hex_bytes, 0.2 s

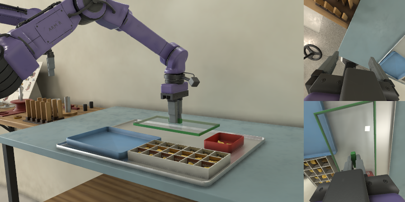R 71 248 1058, 0 100 0, 62 0 78, 13. L -454 97 1299, 0 100 0, 95 0 -33, 94. Base. Camera 327, -1 17 99, 100 3 0

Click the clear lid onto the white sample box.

6A661D8057F07FC7EDE2D800800800800800800000800800800
